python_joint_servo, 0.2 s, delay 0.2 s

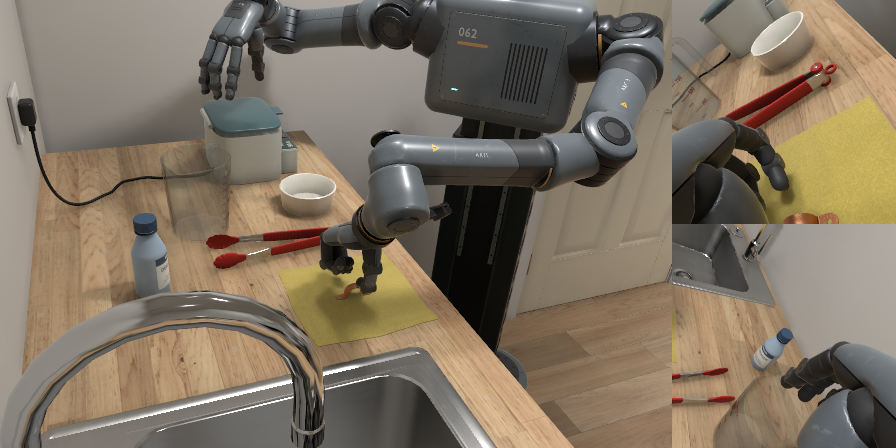R joints -15 73 47 118 -99 89 -169, 418 -389 254, 0 0 -100, 100 0 0, 96, tips 17 -13 122, 29 106 124, 6 107 125, -18 107 121. L joints 68 13 -52 58 94 -82 -70, 573 -98 25, 0 1 -100, 49 87 1, 16, tips 17 -24 107, 26 -69 109, 6 -44 75, -13 -40 67. Torso joints 692. Camera 1311 179 585, -80 -33 -50, -41 91 5
right.servo_j([-0.269, 1.268, 0.820, 2.058, -1.729, 1.553, -2.942])
right.gripper.move(0.096)
right.move_thumb(0.017, -0.013, 0.122)
right.move_index(0.029, 0.106, 0.124)
right.move_middle(0.006, 0.107, 0.125)
right.move_ring(-0.018, 0.107, 0.121)
left.servo_j([1.191, 0.220, -0.905, 1.019, 1.643, -1.430, -1.217])
left.gripper.move(0.016)
left.move_thumb(0.017, -0.024, 0.107)
left.move_index(0.026, -0.069, 0.109)
left.move_middle(0.006, -0.044, 0.075)
left.move_ring(-0.013, -0.040, 0.067)
torso.move(0.692)

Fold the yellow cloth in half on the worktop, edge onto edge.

left.servo_j([1.206, 0.186, -0.905, 0.937, 1.649, -1.446, -1.291])
left.move_middle(0.006, -0.044, 0.076)
left.move_ring(-0.013, -0.040, 0.068)
